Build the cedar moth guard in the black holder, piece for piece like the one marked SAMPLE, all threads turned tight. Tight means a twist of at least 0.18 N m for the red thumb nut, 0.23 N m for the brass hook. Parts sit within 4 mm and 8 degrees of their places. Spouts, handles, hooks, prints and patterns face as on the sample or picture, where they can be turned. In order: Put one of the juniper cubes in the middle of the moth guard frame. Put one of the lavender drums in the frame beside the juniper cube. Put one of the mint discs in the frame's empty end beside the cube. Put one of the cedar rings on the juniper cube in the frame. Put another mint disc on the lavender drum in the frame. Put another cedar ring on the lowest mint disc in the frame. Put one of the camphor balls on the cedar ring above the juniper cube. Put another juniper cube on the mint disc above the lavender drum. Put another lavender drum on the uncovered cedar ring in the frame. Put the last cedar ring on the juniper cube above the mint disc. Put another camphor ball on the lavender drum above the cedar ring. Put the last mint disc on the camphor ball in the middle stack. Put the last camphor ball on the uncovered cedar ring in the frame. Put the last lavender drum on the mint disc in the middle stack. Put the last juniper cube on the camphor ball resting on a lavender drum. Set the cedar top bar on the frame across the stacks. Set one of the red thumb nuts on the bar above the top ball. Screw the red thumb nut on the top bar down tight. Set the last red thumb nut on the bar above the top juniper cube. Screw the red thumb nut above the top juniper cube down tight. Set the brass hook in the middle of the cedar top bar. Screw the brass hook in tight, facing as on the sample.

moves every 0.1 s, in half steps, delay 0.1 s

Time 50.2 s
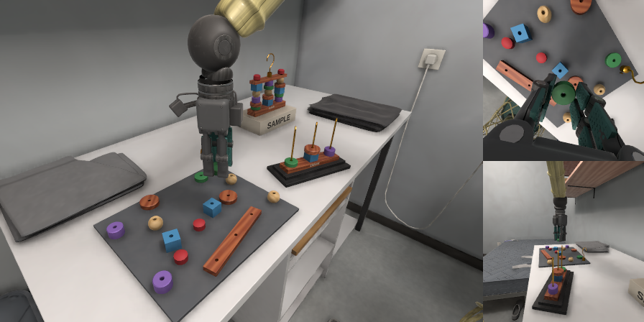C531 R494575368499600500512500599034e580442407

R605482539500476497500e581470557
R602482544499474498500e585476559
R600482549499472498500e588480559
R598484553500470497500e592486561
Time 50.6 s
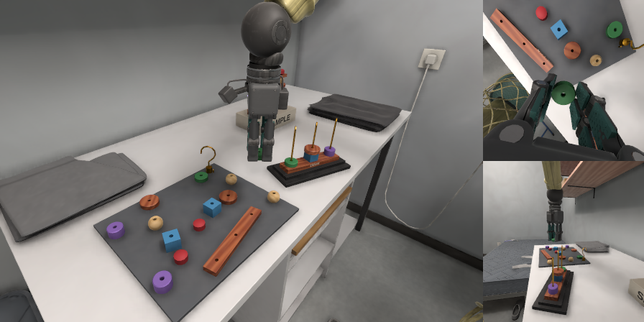C531 R516571377499600500493500600034e598436419

R595482558500470497500e598492561
R593482562502472499500e605498560
R590482568500472500500
R587484570500472500500
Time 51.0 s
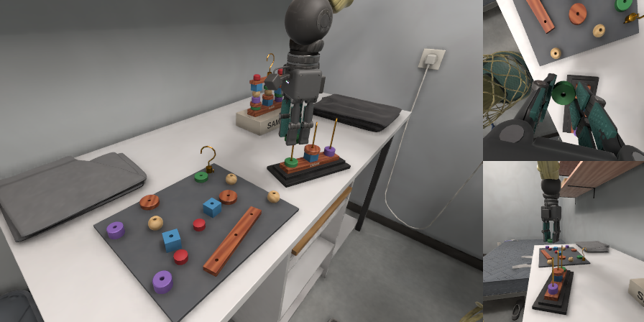C531 R536567390499600500472500596034e621435432

R584484573500474497500e612514554
R581484575500480497500e616518548
R579484580502486499500e619522543
R578484581502492499500e619526537
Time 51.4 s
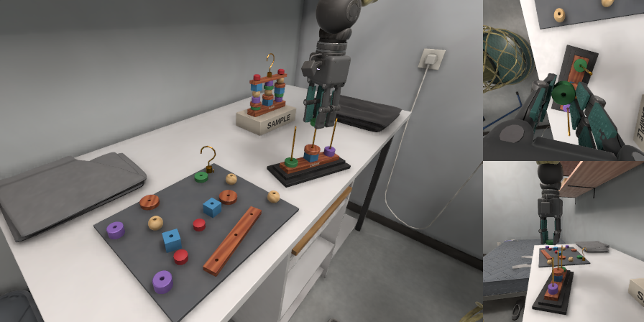C531 R553563406499600499458500591034e647439443

R572490578502496499500e611528531
R566498570e596530523
R546512550e560524514
R528520529e526518509
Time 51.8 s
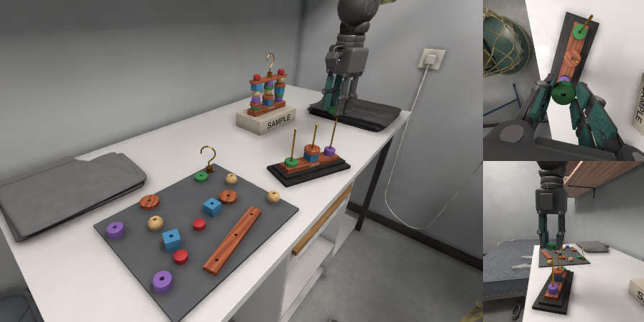C531 R567562421499600499456500590034e668445449

R510516512
hold
hold
hold
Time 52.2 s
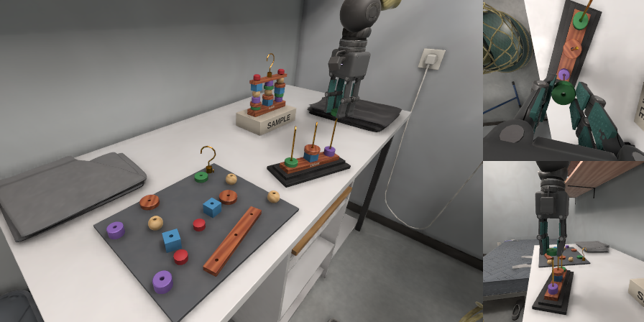C531 R569564422500600500456500590034e669446449

R497510500
R497520500
R500528500
R500534500
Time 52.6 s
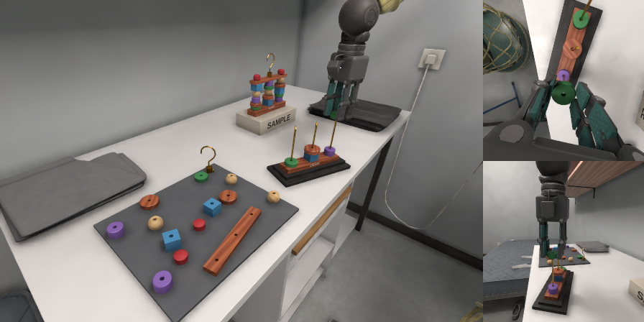C531 R568568423500600500457500590034e667447450

R500550500e472518511
R499566498e465524514
R500574497e459526514
R502572499e458524512
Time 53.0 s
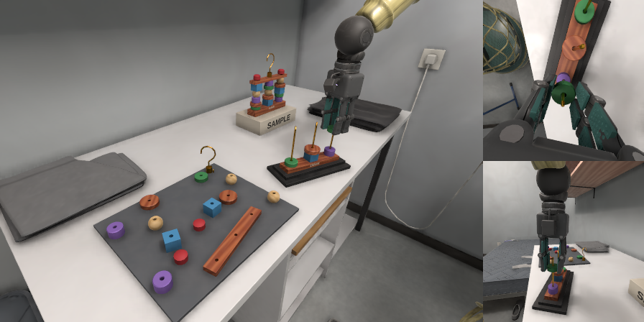C531 R568582423500600500456500590034e659451452

R502560499e465522512
R502542499e474518507
R502522499
hold
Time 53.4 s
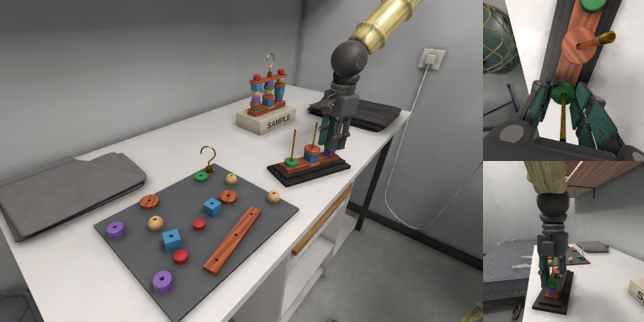C531 R568591423500600500456500590034e653455454

hold
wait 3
R499498498
R497498497
hold
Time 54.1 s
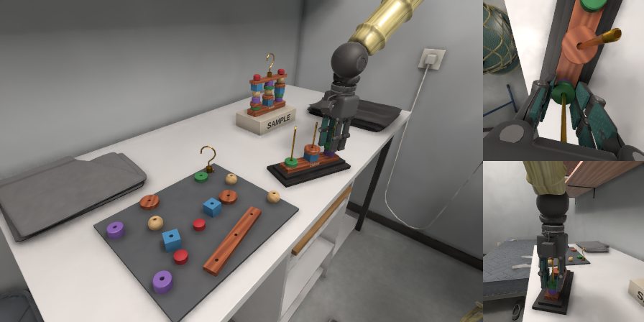C531 R568591423500600500456500590034e653454454

hold
hold
R500500500500500500514
hold
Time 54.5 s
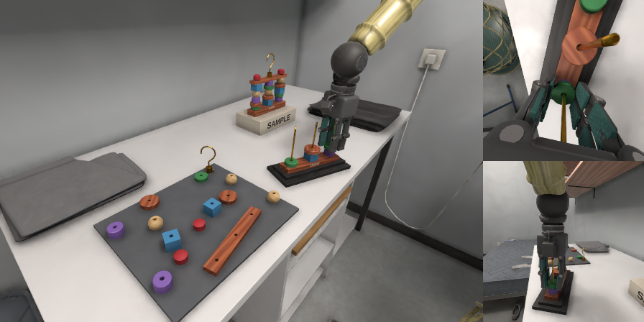C531 R568591422500600500456500590035e653454454

hold
hold
hold
hold
R500482500
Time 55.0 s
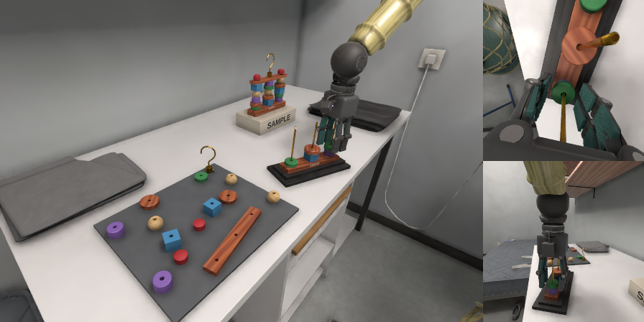C531 R568591422500600500456500590048e653454454

R499462498
R500436497e536478490
R495420494e542474488
R467422486e503470482
